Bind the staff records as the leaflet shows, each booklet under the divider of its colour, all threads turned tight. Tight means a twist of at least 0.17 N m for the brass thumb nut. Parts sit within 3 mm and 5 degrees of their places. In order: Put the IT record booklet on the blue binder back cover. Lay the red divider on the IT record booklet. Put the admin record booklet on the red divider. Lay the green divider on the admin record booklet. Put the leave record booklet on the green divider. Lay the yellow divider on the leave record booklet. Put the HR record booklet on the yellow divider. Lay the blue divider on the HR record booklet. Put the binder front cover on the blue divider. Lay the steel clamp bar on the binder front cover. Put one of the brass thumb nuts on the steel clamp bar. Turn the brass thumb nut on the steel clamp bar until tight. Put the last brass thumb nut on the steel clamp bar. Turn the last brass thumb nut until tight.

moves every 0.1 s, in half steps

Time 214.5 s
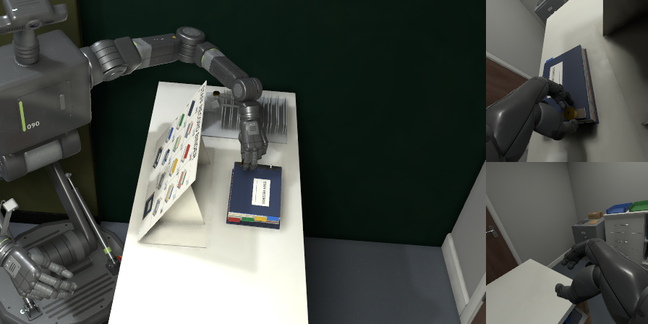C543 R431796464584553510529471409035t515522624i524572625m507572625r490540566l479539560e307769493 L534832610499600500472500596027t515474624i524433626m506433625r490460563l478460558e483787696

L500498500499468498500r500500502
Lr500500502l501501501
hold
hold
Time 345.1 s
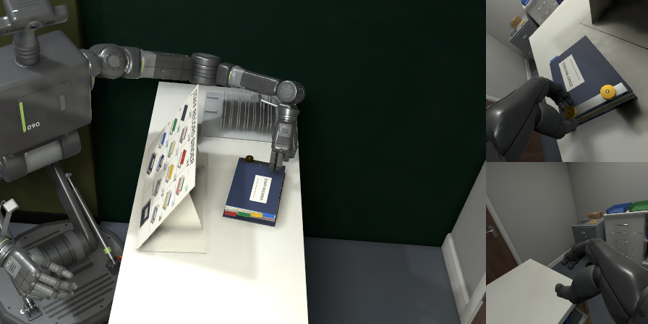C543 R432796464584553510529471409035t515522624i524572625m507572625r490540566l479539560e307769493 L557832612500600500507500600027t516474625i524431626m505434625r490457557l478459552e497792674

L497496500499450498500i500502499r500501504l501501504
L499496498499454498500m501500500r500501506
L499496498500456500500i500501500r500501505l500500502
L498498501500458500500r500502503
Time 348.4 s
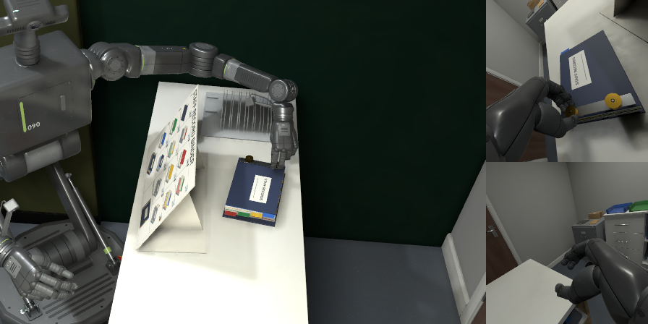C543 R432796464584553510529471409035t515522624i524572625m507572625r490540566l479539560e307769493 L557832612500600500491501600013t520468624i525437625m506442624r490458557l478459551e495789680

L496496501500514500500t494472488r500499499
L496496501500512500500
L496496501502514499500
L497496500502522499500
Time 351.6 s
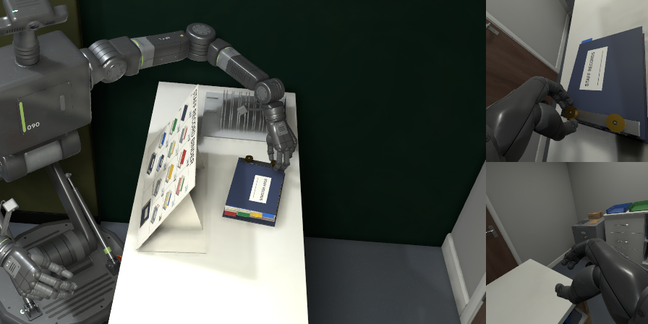C543 R431796464584553510529471409035t515522624i524572625m507572625r490540566l479539560e307769493 L557832612500600500449500586026t516474624i524433625m506432625r490459565l479460558e492778688

L500498500500438500500t499500500r500500501
L500496500497454500500
hold
Ll501501501
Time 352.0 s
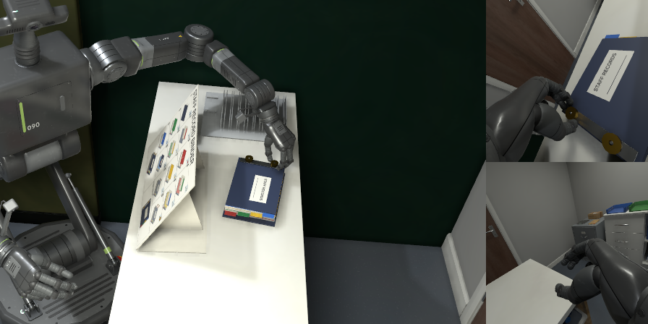C543 R431796464584553510529471409035t515522624i524572625m507572625r490540566l479539560e307769493 L557832612501600499426501568026t515474624i524433625m506433625r490460566l478460559e490780690

hold
hold
L497498500t500495500i500505500m500505500
Lt500490500i500510500m500510500
Lt501494499i500503499m500502499l500500499
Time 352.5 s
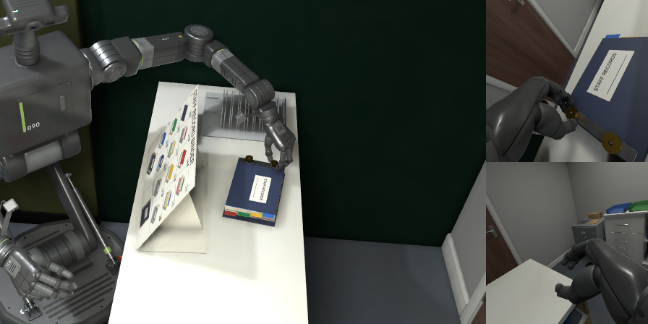C543 R432796464584553510529471409035t515522624i524572625m507572625r490540566l479539560e307769493 L557832612500600499426501568019t514471624i524437626m506437625r490459566l479461560e490780690

L497498500t502485495i499505497m500503497r500500497l500500498
L497500500501502502500t503480492i498507496m500505496l501500497
L499498498500504500500t503480493i498509497m500507497r500500497
L499496498500514500500t504479492i498511497m500508497r500500497l501500497
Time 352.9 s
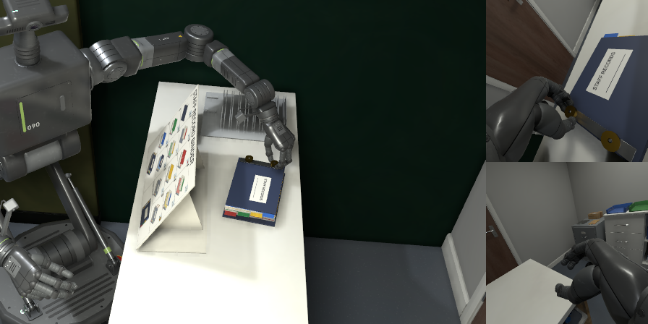C543 R432796464584553510529471409035t515522624i524572625m507572625r490540566l479539560e307769493 L557832612500600500427500569016t514468623i523437624m506438623r490460563l480461557e490780690

L498496497500526500500t504476491i498513496m499509497
L498498497500536500500t504475490m499509496r500500497l500500498
L498498497500538500500t503473490i498516495m499511496r499500497l500500498
L499496498499536498500t502473489m500510496l500500498e507496492
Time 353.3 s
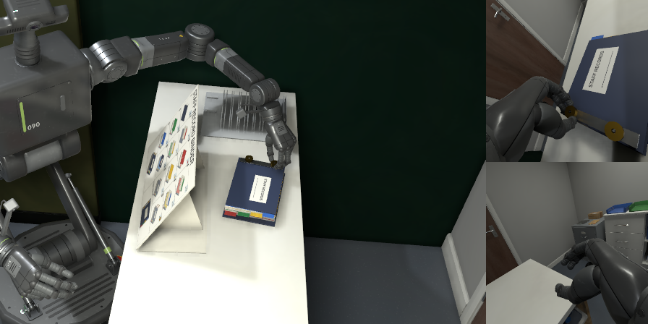C543 R432796464584553510529471409035t515522624i524572625m507572625r490540566l479539560e307769493 L557832612500600500440500580015t516468623i523436625m505440623r491460560l479461555e491778689

L496496498500536500500r500499497l500499498e504512492
L496498498500534500500
L495498496500532500500
L496498498500524500500t498473489i498518493m500508496r499499499l500499499
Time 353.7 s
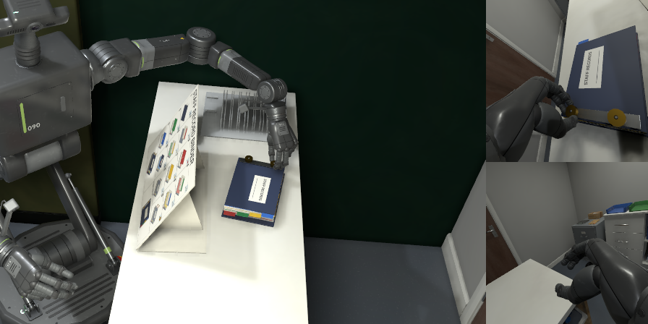C543 R432796464584553510529471409035t515522624i524572625m507572625r490540566l479539560e307770493 L557832612500600500461500592014t519468624i523436625m506442623r490459557l479460552e492781687

L494498499500518500500
L494498499500514500500t496473489m500507497r500499499l500499499
L494498499500512500500
L494498499500512500500
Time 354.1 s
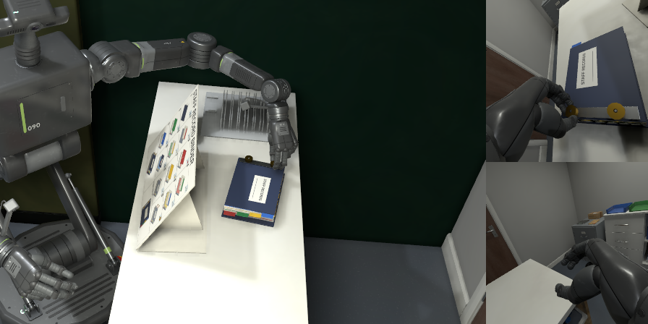C543 R432796464584553510529471409035t515522624i524572625m507572625r490540566l479539560e307770493 L557832612500600499471501596014t518468624i522435625m506442624r490458556l478459551e493784685

L494498499500512500500
L494498499501512502500t496474489i499518494r499499500l500499500
L497498500501512502500
L494498499502514499500
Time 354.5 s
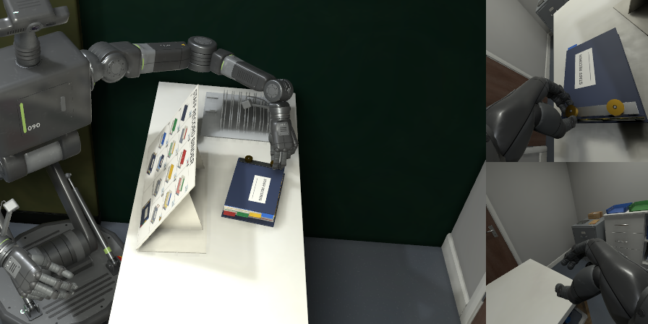C543 R432796464584553510529471409035t515522624i524572625m507572625r490540566l479539560e307770493 L557832612500600500478500597014t517468623i523435625m506442624r490457556l478458551e494786683

L496498501502514499500
L496498501500514500500t496474489
L496498501501512502500
L494498499500512500500
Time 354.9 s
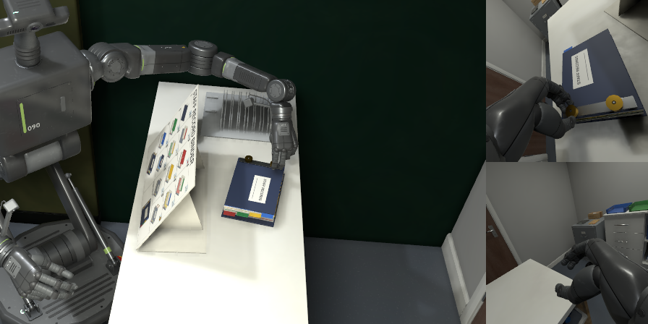C543 R432796464584553510529471409035t515522624i524572625m507572625r490540566l479539560e307770493 L557832612500600499486501599014t514467623i523435625m506441624r490457556l478458551e494788681

L494498499500514500500
L496498501500514500500
L496498501501514502500
L496498501502514499500
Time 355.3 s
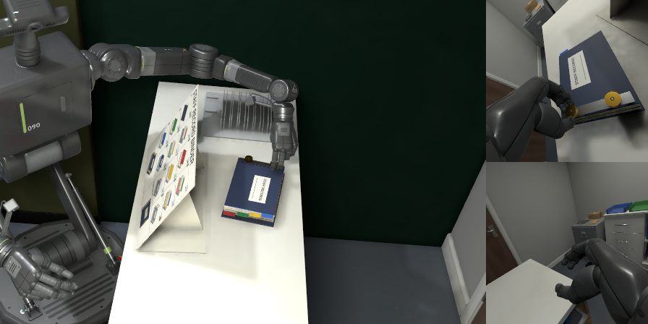C543 R432796464584553510529471409035t515522624i524572625m507572625r490540566l479539560e307770493 L557832612500600499494501600014t513467623i524435625m506441624r490457556l478458551e495790679

L496498501502516499500
L496498501502524499500
L496498501501532502500
L496498501501530502500
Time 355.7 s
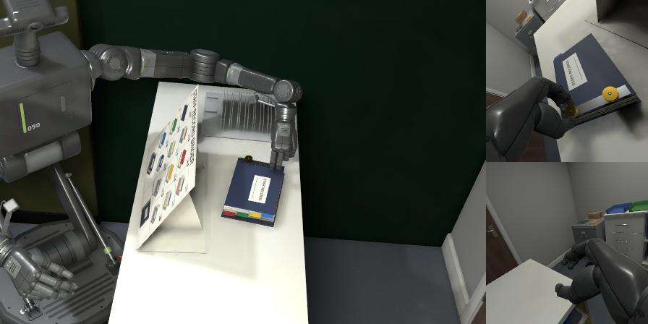C543 R432796464584553510529471409035t515522624i524572625m507572625r490540566l479539560e307770493 L557832612500600499508500600014t513467623i524435625m506441624r490457556l478458551e497792675

L496498501500522500500
L496498501502516499500
L496498501502514499500t500475490m500509496
L497498502500514500500
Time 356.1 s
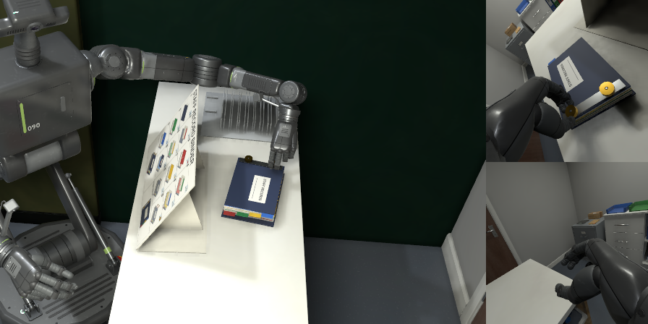C543 R432796464584553510529471409035t515522624i524572625m507572625r490540566l479539560e307770493 L557832611500600500520500598014t513467623i524436625m506441624r490457556l478458551e498793671

L497498502500516500500
L497498502501524502500e510494473
L496498501503530500500
L494498502502524499500
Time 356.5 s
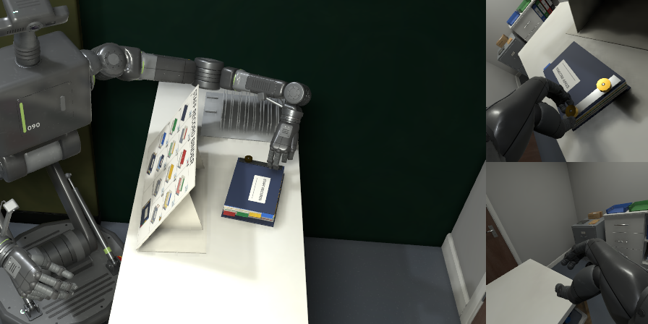C543 R432796464584553510529471409035t515522624i524572625m507572625r490540566l479539560e307769493 L557832611500600499533501594014t514468623i524435625m506441624r490457556l478458551e500793666

hold
L495498504500504500500
Lt505479492i497521493m500506498
Lt509482492i498512496m500507497
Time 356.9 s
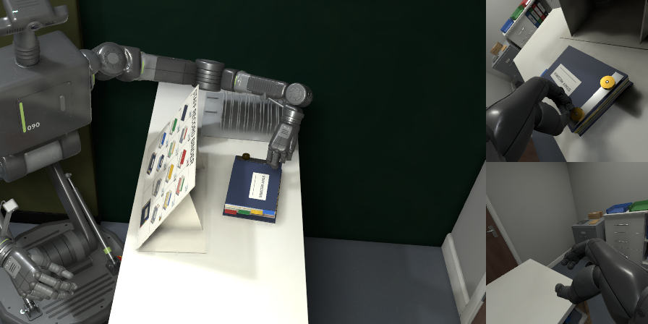C543 R432796464584553510529471409035t515522624i524572625m507572625r490540566l479539560e307769493 L556832611500600499538501592000t510455619i522446622m506445622r490457556l478458551e501793665

Lt507484493m499509496
Lt506485493m499509496
L498492501t505488495i500503499m499507497
L500484500t504502500i501495501m500499500r500501504l500501501
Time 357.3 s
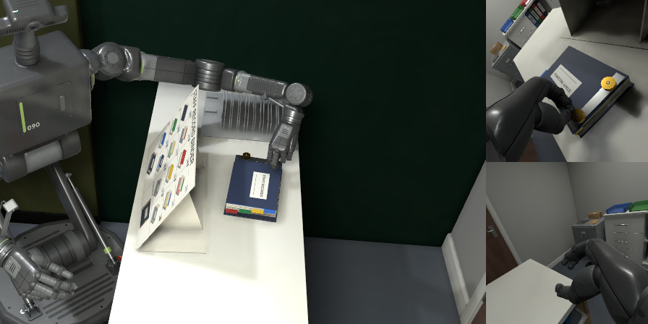C543 R432796464584553510529471409035t515522624i524572625m507572625r490540566l479539560e307769493 L557832612500600499538500592000t512453620i522449622m506445623r490457556l478458551e501793665

L499476498500498500500t503518504i501486503m500489502r500502508l501501504
L497474500503492500500t502523505i501485503m501486503r500501506l501502505
L497476502503482500500i501487502m501489502
L496484508502470499500t500510501r500500502
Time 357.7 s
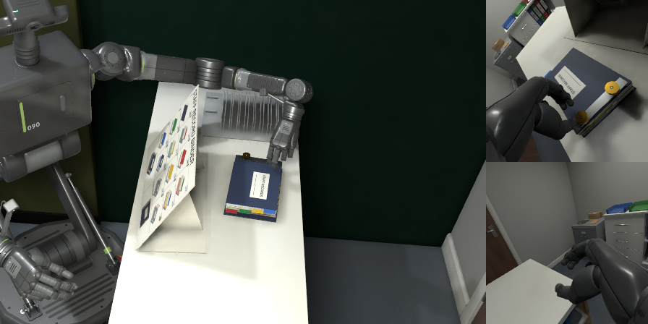C543 R432796464584553510529471409035t515522624i524572625m507572625r490540566l479539560e307769493 L557828611500600501533499594026t515473624i524433625m506432625r490459563l479460556e501791666

L494490512500462500500i500497500r500500502l500500502
L491494514500458500500t500501500
L492496516500460500500r500501501l500500502e476466565
L492498516499464498500r500501501
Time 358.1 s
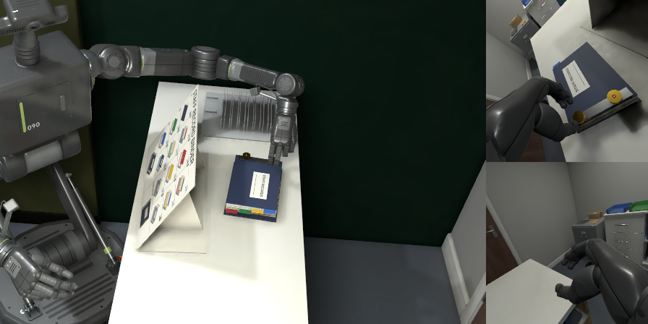C543 R432796464584553510529471409035t515522624i524572625m507572625r490540566l479539560e307769493 L556827614500600501507499600031t515476624i524430625m507431625r490459565l478460558e497788678

L494496515499470498500
L493496510498476501500
L495498506500480500500l501501501
L497504502500482500500
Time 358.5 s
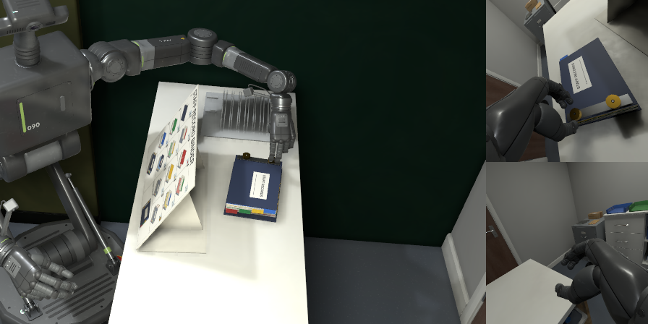C543 R432796464584553510529471409035t515522624i524572625m507572625r490540566l479539560e307769493 L555827616499600501490499599031t515476624i524430625m507431625r490460566l478461559e494779686

L497508500499488498500
L497514500500494500500
L499516498500498500500
L499516498
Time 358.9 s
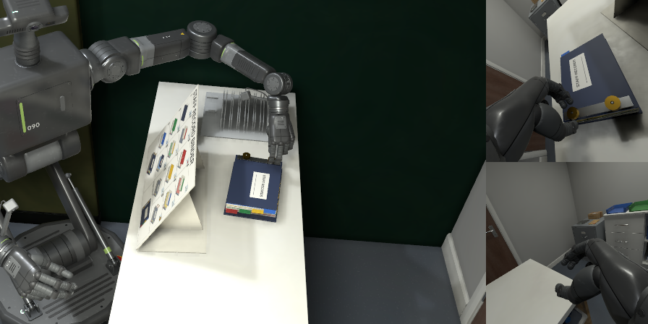C543 R431796464584553510529471409035t515522624i524572625m507572625r490540566l479539560e307769493 L554830616500600501484499599031t515476624i524430625m507431625r490460566l479461560e493776687

L498512501
L498508501
L498504501
hold
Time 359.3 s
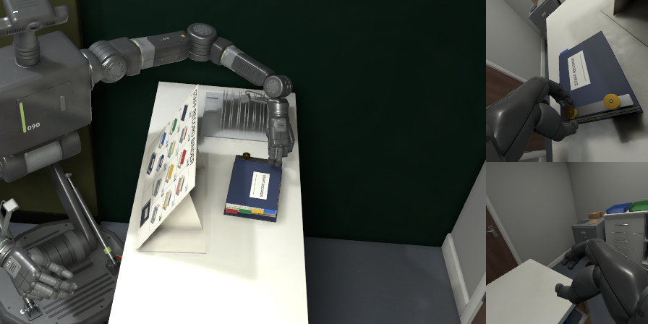C543 R432796464584553510529471409035t515522624i524572625m507572625r490540566l479539560e307769493 L555832616500600501484499599031t515476624i524430625m507431625r490460566l479461560e493777687

hold
hold
L499498498t500494500i500506500m500506500
Lt500489500i500512500m500511500
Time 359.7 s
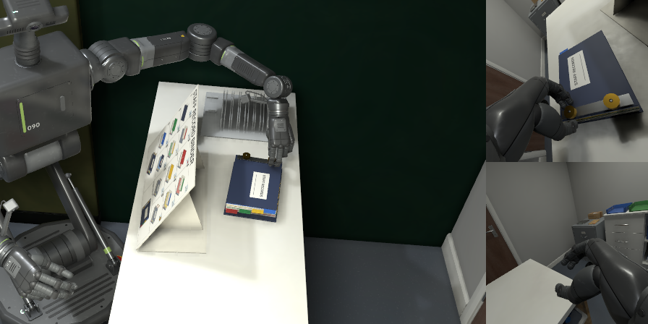C543 R432796464584553510529471409035t515522624i524572625m507572625r490540566l479539560e307769493 L555832616500600501484499599025t515473624i524434626m507434626r490460566l479461560e493777687

Lt500497499i500502499m500502499
L497496500500502500500t501488497i499505498m499505498r500500498l500499498
L497498500t502477492i498509496m499509495r500500497l500500497
L499496498500502500500t503471488i498514495m499513494l501500497
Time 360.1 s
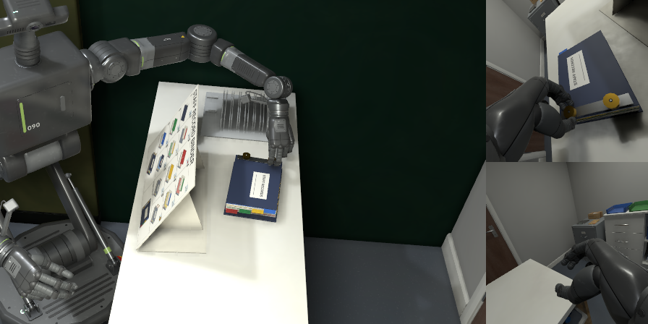C543 R432796464584553510529471409035t515522624i524572625m507572625r490540566l479539560e307769493 L555832616499600501485499599017t514468624i524437625m506437625r490460564l479461557e493778687

L499496498500510500500t503480493i498510497m500509496r500500497l501499498
L499496498500520500500r500500497l501499498
L498496497499528498500i498511497l500500498
L498496497500530500500t503478492i498513496m499510496r500500497l500500498
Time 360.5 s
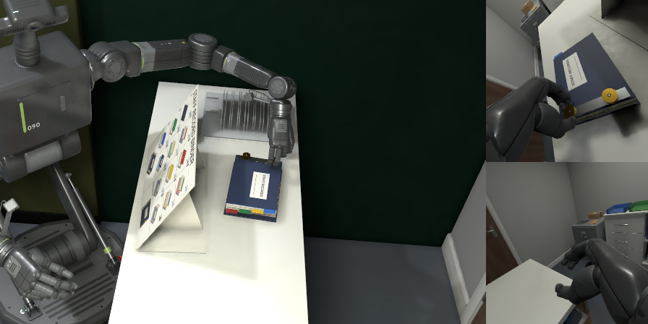C543 R432796464584553510529471409035t515522624i524572625m507572625r490540566l479539560e307769493 L555832616500600500498500600016t516468624i523436625m506438624r490460561l479460555e494784684

L496496498500532500500t502475490i498514496m499511496l500500498
L496496498500530500500t502472488i498516494m499512495r500499497l500499498
L496496498500522500500t501472488m500510495l500499498
Lr500499498
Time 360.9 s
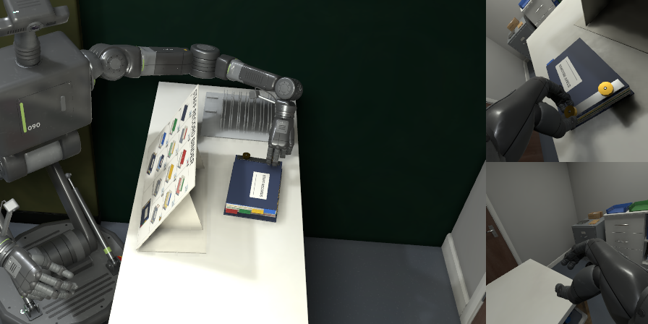C543 R432796464584553510529471409035t515522624i524572625m507572625r490540566l479539560e307769493 L555832616500600500515500599015t517468624i523436625m506440624r490459558l478459552e496789678

Lt500472488m500509496r500499499l500499499
hold
hold
L494496499500516500500t499472488r500499499
L494496499500530500500
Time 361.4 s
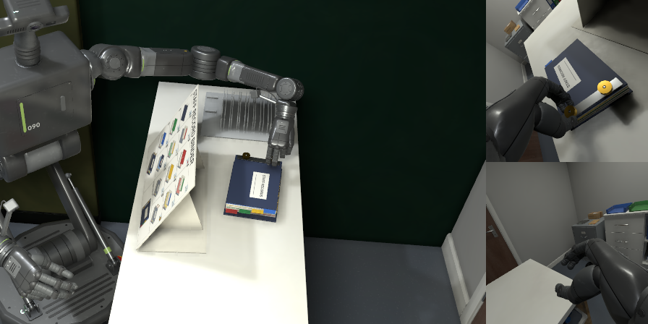C543 R432796464584553510529471409035t515522624i524572625m507572625r490540566l479539560e307769493 L555832616500600500521500598015t517468624i523436625m505440624r490458556l478458551e497789677

L494496499500528500500
hold
Lt497472488m500507496r499499499
hold
hold
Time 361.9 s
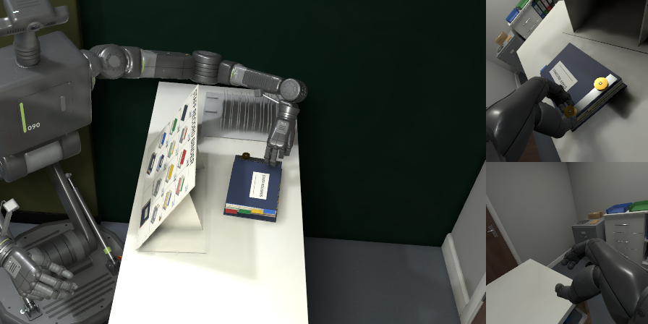C543 R432796464584553510529471409035t515522624i524572625m507572625r490540566l479539560e307769493 L555832616500600501529500596014t517467624i524436625m505440624r489457556l478458551e498791673

L496496498499512498500
L496496498499524498500
L496496498500530500500t497473488m501509496
L497496500500530500500
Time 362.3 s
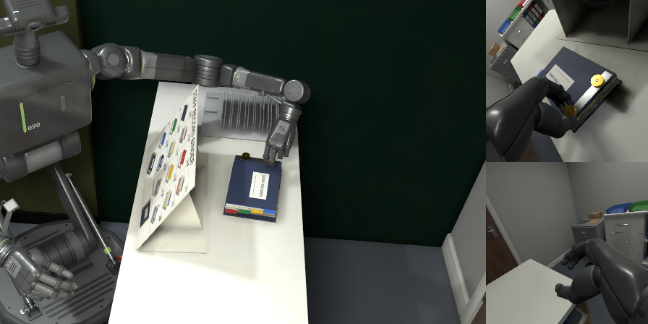C543 R432796464584553510529471409035t515522624i524572625m507572625r490540566l479539560e307769493 L555832616500600500542500591014t517467624i524436625m505441624r489457556l478458551e499792669

L497496500500530500500
L496496501502530499500t495474488m501507497
L496496501500498500500
Lt492474488i498518494
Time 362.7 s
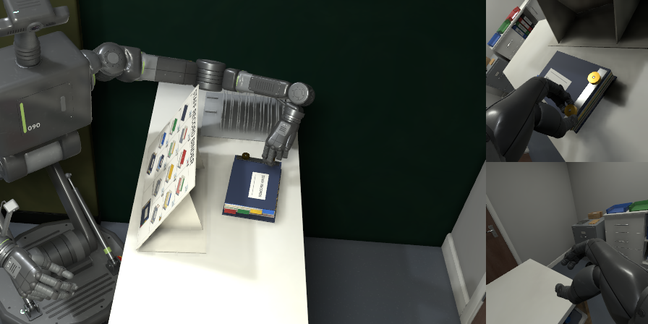C543 R432796464584553510529471409035t515522624i524572625m507572625r490540566l479539560e307769493 L555832616500600500549500587014t519467623i524435625m506441624r489457556l478458551e501792664

hold
hold
hold
L498498501
L498498501500506500500
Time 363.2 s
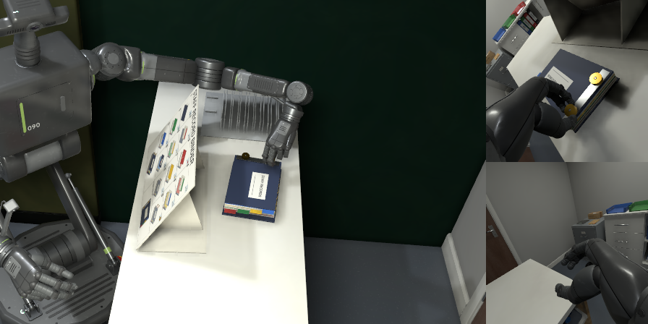C543 R432796464584553510529471409035t515522624i524572625m507572625r490540566l479539560e307769493 L555832616500600500547500588014t518466623i526435625m506440624r489457556l478458551e501792666

L498500501500512500500t492475489
L497500500502518499500
L496498501502516499500
Lt504478492i495521493m500508498
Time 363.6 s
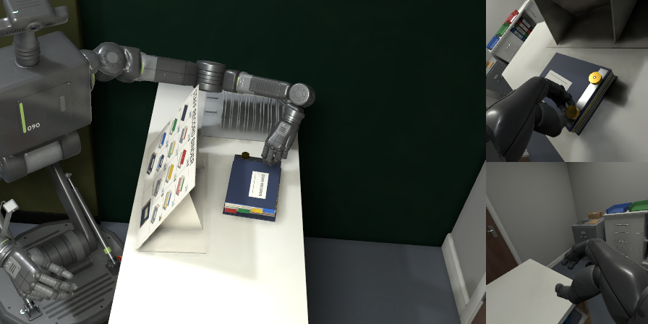C543 R432796464584553510529471409035t515522624i524572625m507572625r490540566l479539560e307769493 L555833615500600500555500584000t503453618i525440624m506444622r489457556l478458551e502792663

Lt514484494i496515495m499509496
L501498504
Lt510489496i499504499m499512495
Lt509491497i499503499m499511495
L498492501t508494498i500501500m499509496r500500501
